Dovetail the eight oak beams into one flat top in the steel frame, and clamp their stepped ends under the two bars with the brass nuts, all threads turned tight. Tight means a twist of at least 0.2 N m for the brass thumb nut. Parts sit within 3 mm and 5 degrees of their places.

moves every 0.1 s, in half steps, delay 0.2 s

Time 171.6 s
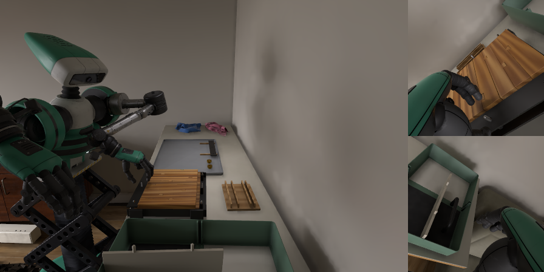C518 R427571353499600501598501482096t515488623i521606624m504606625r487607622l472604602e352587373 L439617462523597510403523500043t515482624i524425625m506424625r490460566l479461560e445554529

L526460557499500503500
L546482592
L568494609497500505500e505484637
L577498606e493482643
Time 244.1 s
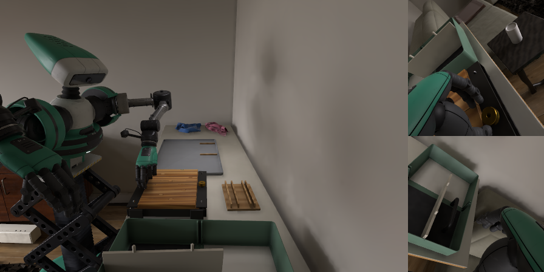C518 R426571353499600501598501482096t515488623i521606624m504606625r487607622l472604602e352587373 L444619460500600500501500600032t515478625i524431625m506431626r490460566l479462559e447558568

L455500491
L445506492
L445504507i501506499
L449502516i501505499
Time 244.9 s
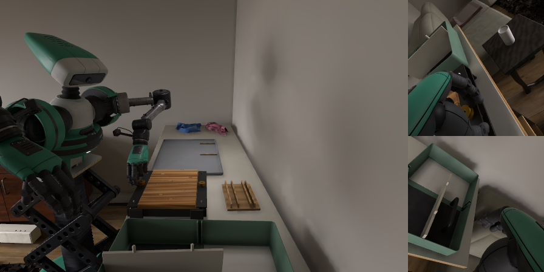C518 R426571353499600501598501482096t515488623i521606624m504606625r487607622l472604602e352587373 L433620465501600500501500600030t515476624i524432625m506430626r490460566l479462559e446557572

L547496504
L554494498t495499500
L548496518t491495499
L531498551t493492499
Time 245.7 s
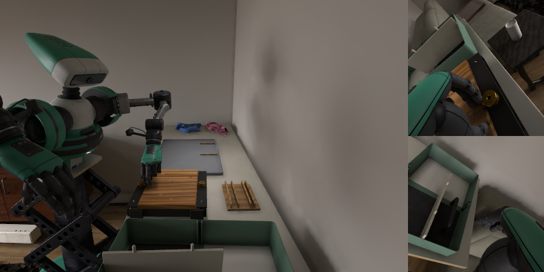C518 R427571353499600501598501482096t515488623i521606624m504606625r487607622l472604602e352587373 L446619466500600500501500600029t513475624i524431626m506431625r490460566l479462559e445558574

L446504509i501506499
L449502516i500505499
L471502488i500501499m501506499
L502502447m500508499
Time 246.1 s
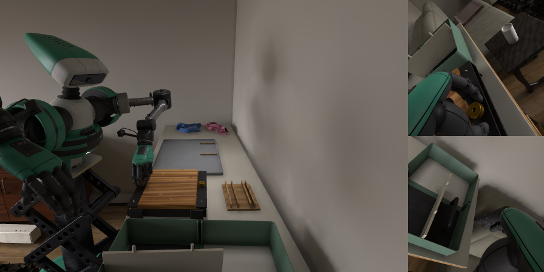C518 R427571352499600501598501482096t515488623i521606624m504606625r487607622l472604602e352587373 L435620465501600500501500600033t515476624i524431625m506425626r490460566l479462559e445557573

L526500450i500499500m500502500e512498452
L539500485e501496491
L547494502m500499500
L552494498
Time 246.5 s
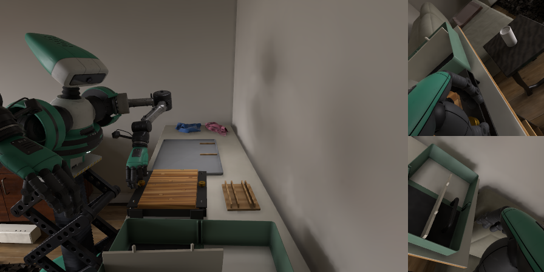C518 R427571353499600501598501482096t515488623i521606624m504606625r487607622l472604602e352587373 L435620459500600501501499600029t515476624i524431625m506432625r490460566l479462559e447557566

L548494518t491494499
L533498552t493491499
L516500550t497494499m498503499
L491504519t501499500m495512497
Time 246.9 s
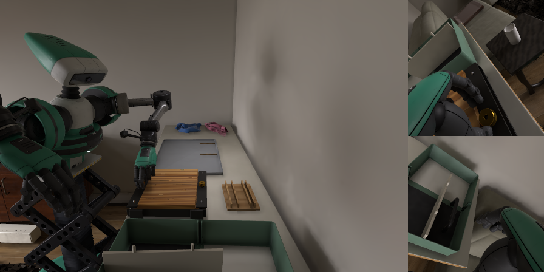C518 R426571353500600501598501482096t515488623i521606624m504606625r487607622l472604602e352587373 L442619460499600500502500600035t516479625i524431625m509428626r490460566l479462559e447558567

L473506500t502501500m495515496e502488493
L458508499i500507499m498504499
L467506502i500508499m500499500
L478504505i500508499
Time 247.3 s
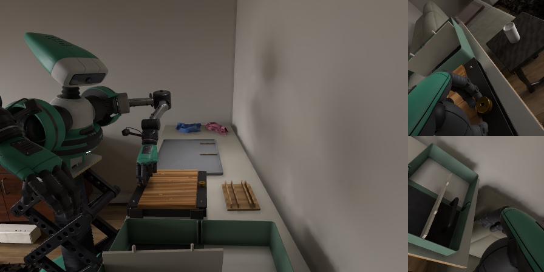C518 R427571353499600501598501482096t515488623i521606624m504606625r487607622l472604602e352587373 L441619465500600499501501600031t514475624i524425626m507432625r490460566l479462559e445557573

L489502506m501503500
Li500502500m500505500
Li500498500m500507499
hold
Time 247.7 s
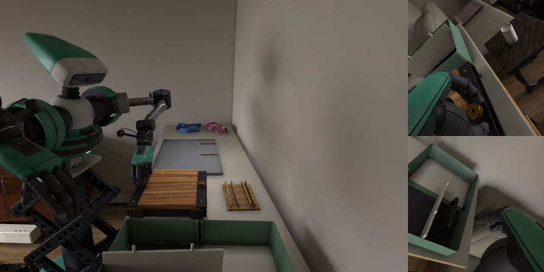C518 R426571353499600501598501482096t515488623i521606624m504606625r487607622l472604602e352587373 L437620464501600500501500600031t515475624i524434625m506426626r490460566l479462559e445557572

L480502510i500497500m500509498
L464502518
L474502489m500510497
L503500449m500510497
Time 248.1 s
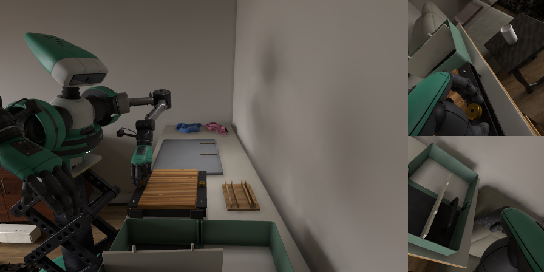C518 R427571352499600501598501482096t515488623i521606624m504606625r487607622l472604602e352587373 L436620465501600500501500600032t515475624i524432625m506426626r490460566l479462559e445557572

L527500452m500503499
L540500487m500497501e502498493
L547496502m500495501e499496509
L552492498e500498500
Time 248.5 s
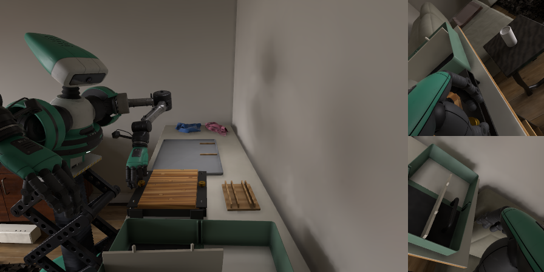C518 R426571353499600501598501482096t515488623i521606624m504606625r487607622l472604602e352587373 L435620459500600501501499600027t515476624i524430625m506436624r490460566l479462559e447558566

L548492518t491494499
L533496552t493491499m500499501
L516498550t497494499
L491504519t501499500m496511498
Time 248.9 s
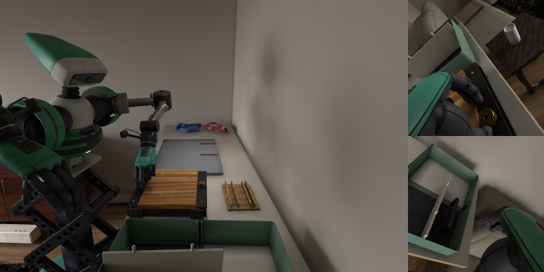C518 R426571353500600501598501482096t515488623i521606624m504606625r487607622l472604602e352587373 L442619460499600500502500600035t516479625i524430625m509428626r490460566l479462559e447558567

L473508500i499506500m495514497
L456508499i499508500m498504499e502492493
L451506509i500508500m499500500e499492503
L447504517t501501500i500507499e497494509
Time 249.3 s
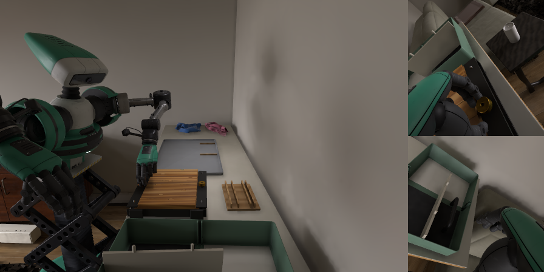C518 R427571353499600501598501482096t515488623i521606624m504606625r487607622l472604602e352587373 L441619464500600500501500600031t514474624i524425626m507431625r490460566l479462559e445558572

L467504489i500502499
L499500450t500501500i500499500m501507498
L525500454i500497500m500502499
L541500489m501500500
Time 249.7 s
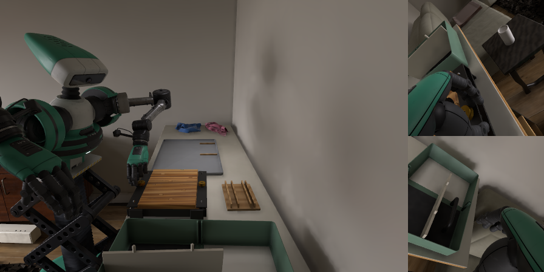C518 R426571353499600501598501482096t515488623i521606624m504606625r487607622l472604602e352587373 L433620465501600500501500600028t515475624i524434625m506430626r490460566l479462559e446557572

L547494504m500499500
L553490496
L545492517t492495499e495496516
L533496552t494491499e484496555
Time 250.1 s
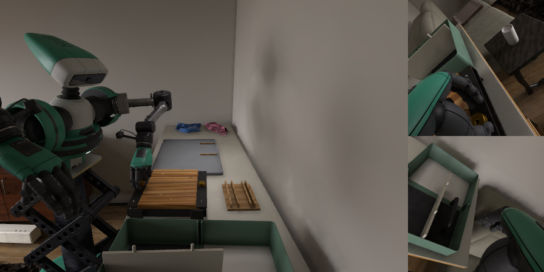C518 R426571353499600501598501482096t515488623i521606624m504606625r487607622l472604602e352587373 L439620459500600501501499600034t522480625i524431625m507431625r490460566l479462559e447558567

L516498550e485496551
L491504519t501499500m495512498e495496516
L473508502m495515497
L456510499i500507499m499504499
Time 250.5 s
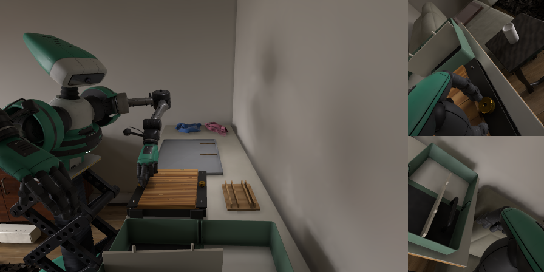C518 R426571352500600501598501482096t515488623i521606624m504606625r487607622l472604602e352587373 L443619464500600500503500600037t513475624i524427626m511420627r490460566l479462559e445558573

L449508510i500508499m500499500
L445504517
L467502489i500502500m501505499
L499500450i500499500m500507498
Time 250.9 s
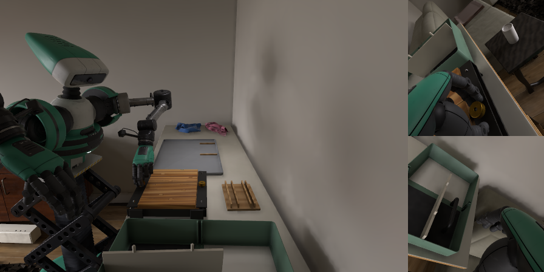C518 R427572352499600501598501482096t515488623i521606624m504606625r487607622l472604602e353587373 L437620465501600500501500600032t515475624i524431625m506426626r490460566l479462559e446557573

L525500454i500498500e512498452
L540500487m500501500e502496493
L547494502m500499500e498498507
L552490498m500499501
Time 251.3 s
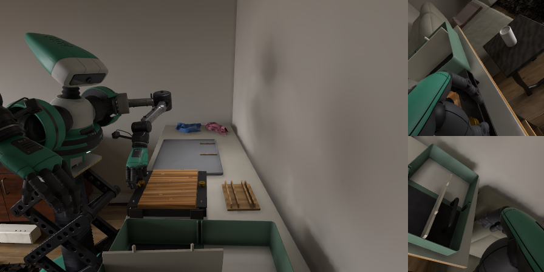C518 R427571353499600501598501482096t515488623i521606624m504606625r487607622l472604602e352587373 L435621459500600501501499600028t515475624i524432625m506432625r490460566l479462559e447558566

L548490518t491495499
L533496552t493491499
L516500550t497494499m498503499
L491504519t500499500m495512497
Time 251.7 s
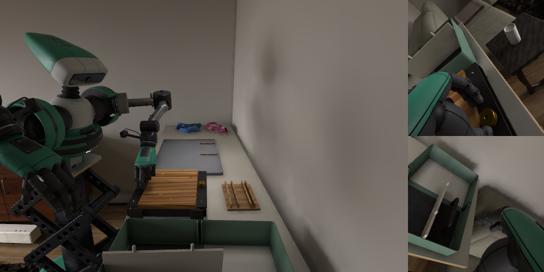C518 R426571353500600501598501482096t515488623i521606624m504606625r487607622l472604602e352587373 L443619461499600500502500600034t515477624i524431625m510424627r490460566l479462559e446558571

L473508502t502501500i500505500m494515496e501490497
L456512501m498505498
L449508510i500508499m500499500
L445504517
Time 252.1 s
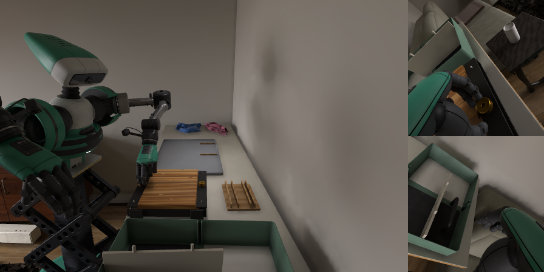C518 R427571353499600501598501482096t515488623i521606624m504606625r487607622l472604602e352587373 L442619464500600500501500600031t514475624i524426626m506432625r490460566l479462559e445558572

L467504489i500502499m501506499
L501502449i500499500m501507499
L525500454i500498501m500502500e513498454
L540498487e502496493
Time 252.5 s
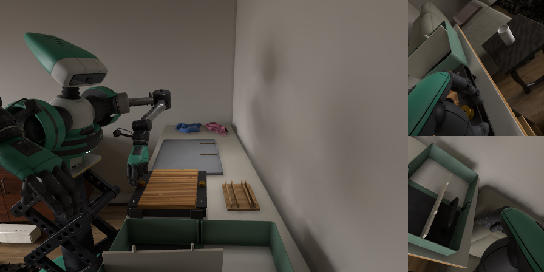C518 R426571353499600501598501482096t515488623i521606624m504606625r487607622l472604602e352587373 L433620465501600500501500600029t515476624i524433625m506429625r490460566l479462559e446558572

L547494502m500499500e498498507
L552488498
L548490520t491495500
L536496554t490490499
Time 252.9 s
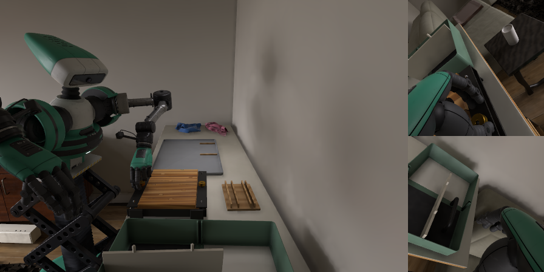C518 R426571353499600501598501482096t515488623i521606624m504606625r487607622l472604602e352587373 L439620459500600501501499600034t523480625i524431626m506431625r490460566l479462559e447557566

L515500548
L491504518t500499500m495513498
L473508502m495515496
L461510502i500506498m496513496e501492497
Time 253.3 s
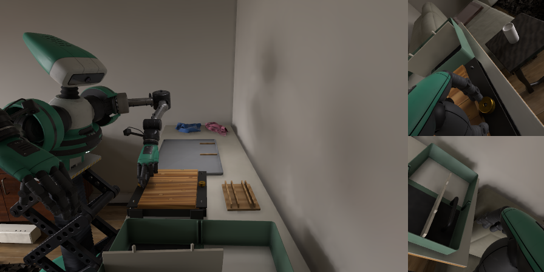C518 R426571352500600501598501482096t515488623i521606624m504606625r487607622l472604602e352587373 L443619464500600500503500600037t513475624i524427626m511419628r490460566l479462559e445558573

L449508510m498504499e499490504
L442504516i500507498m500502500
L453504490i499506499m501503500
L487500452i500502500m502510497
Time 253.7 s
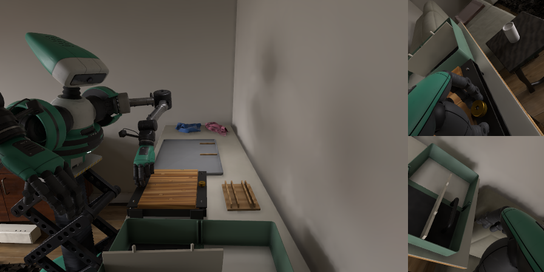C518 R427572353499600501598501482096t515488623i521606624m504606625r487607622l472604602e353587373 L439620465502600499500501600031t514475625i524428625m503430625r490460566l479462559e445557573

L507498448i500498501m501504499
Lm502499500
Lm501498501
L499498503
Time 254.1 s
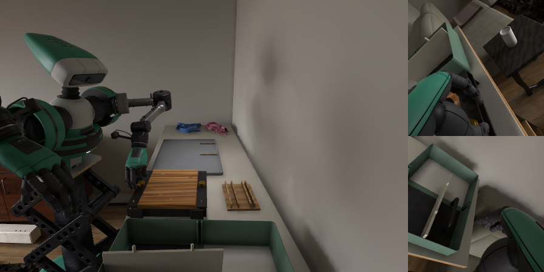C518 R426571353500600501598501482096t515488623i521606624m504606625r487607622l472604602e352587373 L434620458501600500501500600027t514475625i524433625m505433624r490460566l479462559e447558565

hold
Lm500499500
L508500504
L527500512
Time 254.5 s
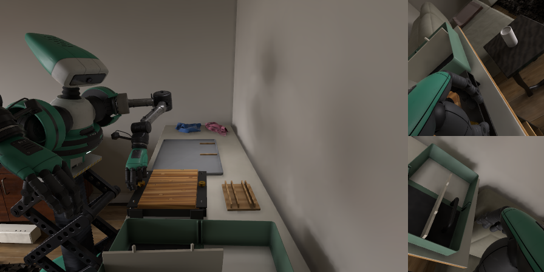C518 R426571353499600501598501482096t515488623i521606624m504606625r487607622l472604602e352587373 L434620458501600500501500600029t515475625i524431625m506431625r490460566l479462559e447558564

L542496514
L552492500t496502500e499496503
L553490502t492500499
L547492536
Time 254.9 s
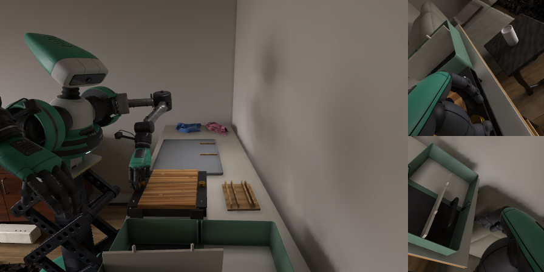C518 R426571353499600501598501482096t515488623i521606624m504606625r487607622l472604602e352587373 L438620459500600500501500600030t522476625i524431625m506431625r490460566l479462559e447558567

L528496556t488493498
L505500534t496496499m497507498
L486506502501486497500t500499500m495514497
L477510486502462499500i499507499m496511497
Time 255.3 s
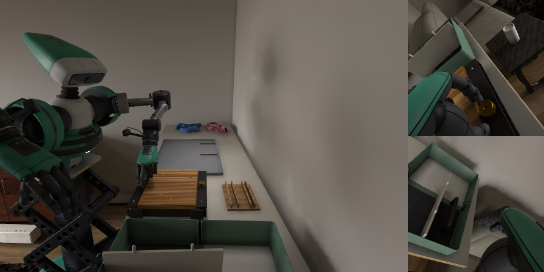C518 R426571352500600501598501482096t515488623i521606624m504606625r487607622l472604602e352587373 L443619464500600500503500600038t514477624i524428626m511419628r490460566l479462559e445558572

L476508483502452499500t502500501i499507499m499502500
L484506488500468500500i500505499m500499501e505492484
Li500501500m501497501
Li500499500
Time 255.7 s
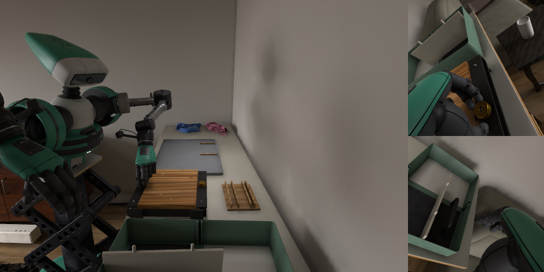C518 R427571353499600501598501482096t515488623i521606624m504606625r487607622l472604602e352587373 L439620463500600500479500598028t514476624i523432625m506433624r490460566l479462559e446557569

hold
Lt500494499i500503500m500504500
hold
Lt500494500i500504500m500504500
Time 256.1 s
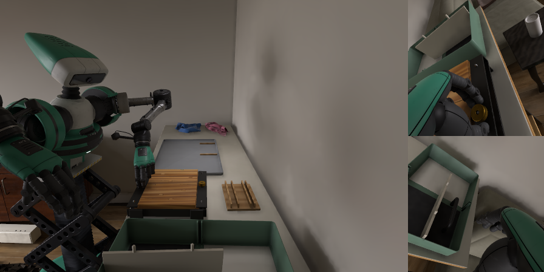C518 R427571353499600501598501482096t515488623i521606624m504606625r487607622l472604602e352587373 L439621462500600500477500597029t515476625i523432625m506431625r490460566l479462559e446556569

Lt500501500i500504500m500504500
Li500499500m500505500
Lt501496499i500501500m500501500
Lt502482495i499508498m500507497r500500498l500499499
Lt503473491i498512496m499510495r500500497l501500497
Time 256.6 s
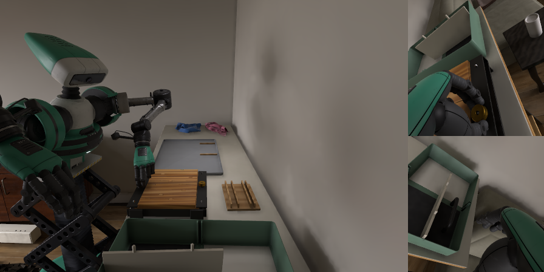C518 R427571353499600501598501482096t515488623i521606624m504606625r487607622l472604602e352587373 L439620462500600500477500597022t514473624i524435625m506436626r490460566l479462559e446556569

Lt502479493i499510497m499509496l501499497
Lt503477492i498511496m499511495r500500497
Lt503477492i499512496r500500497l501499498
Lt503476491i498512496l500500498
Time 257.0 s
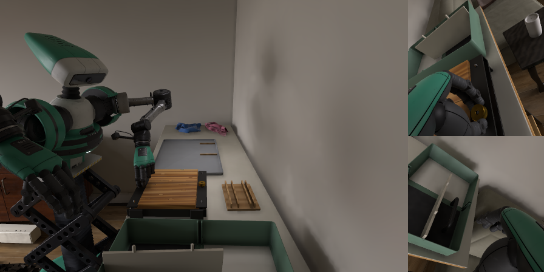C518 R427571353499600501598501482096t515488623i521606624m504606625r487607622l472604602e352587373 L439621462500600500477500597018t514469624i524436625m505437625r490460561l479460555e446556569

Lt503475491r500500497l500500498
L500498500500504500500t503474490i498512496m500511495l500500498
L500498500500514500500t504474490i498513496r500499497l500499498
L500498500500524500500t504473490m500512495l500499498
L500498500500526500500t503473489i498514495
L499498498500528500500t502472489r499499498l500499499
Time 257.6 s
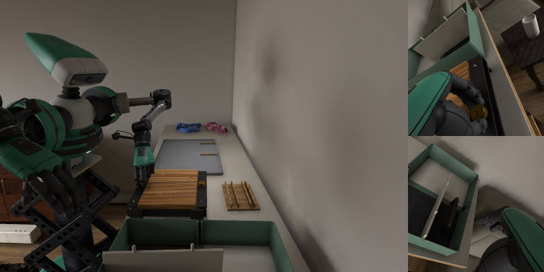C518 R427571353499600501598501482096t515488623i521606624m504606625r487607622l472604602e352587373 L439621462500600500481500598017t515469624i524436625m505437625r490460559l479460553e446556569

L497498499500528500500t501472488
L497498499500528500500t500469486i497516494m500513494l500499499
L497498499500528500500r500498499
L496498499500528500500
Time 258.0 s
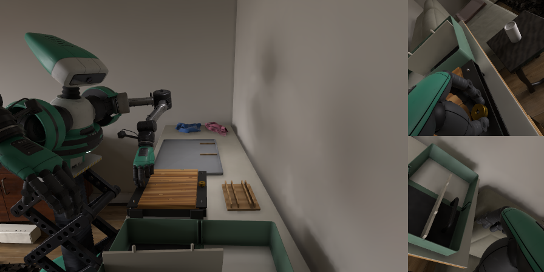C518 R427571353499600501598501482096t515488623i521606624m504606625r487607622l472604602e352587373 L440621462501600500501500600016t518469624i524437625m505438624r490458557l478459551e446557570

L496498499500528500500t497469486e502508493
L496498499500526500500
L496498499500520500500t494470486
L494498500500514500500
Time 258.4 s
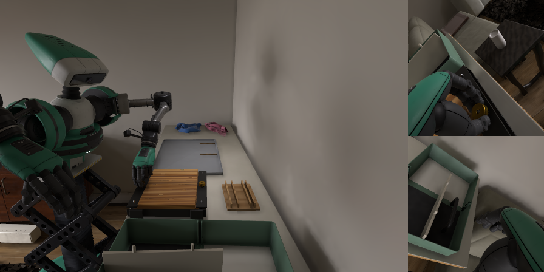C518 R427571353499600501598501482096t515488623i521606624m504606625r487607622l472604602e352587373 L440621462501600500522500597015t521468624i524436625m504439624r490457556l478458551e447559569

L494498500501512502500t492470487i498517494
L494498500501512502500
L494498500500512500500t491470487
L494498500500512500500
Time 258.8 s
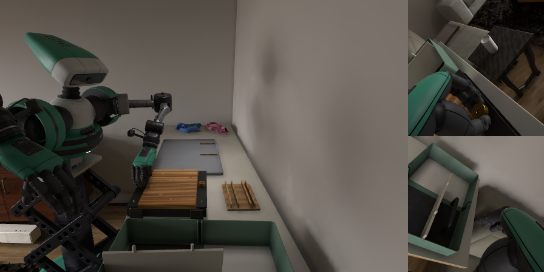C518 R427571353499600501598501482096t515488623i521606624m504606625r487607622l472604602e352587373 L440621462501600500530500595015t521468624i524436625m504440624r490457556l478458551e447561568

L494498500500510500500t490470486
L494498500500510500500
L494498500500512500500t488470486
L494498500502512499500
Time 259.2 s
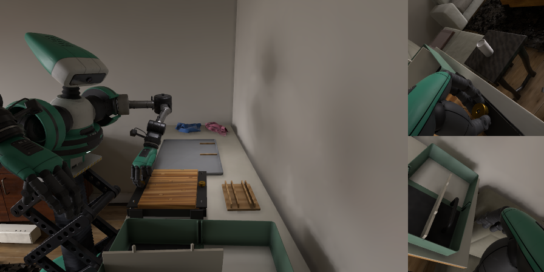C518 R427571353499600501598501482096t515488623i521606624m504606625r487607622l472604602e352587373 L440621462501600499537500593015t521468624i524436625m504440624r490457556l478458551e447562567

L494498500503512501500
L498498501500498500500t487470486m502511495
hold
hold
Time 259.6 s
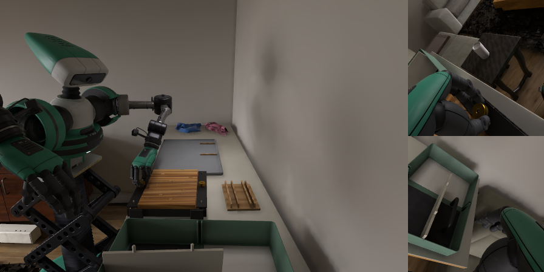C518 R427571353499600501598501482096t515488623i521606624m504606625r487607622l472604602e352587373 L440621462501600500543500590015t520468624i524436625m504439624r490457556l478458551e447563566

hold
hold
Lt492478491i497512496m500508496
Lt497493498i499504499m500502499
Lt500501500i500499500m500499500
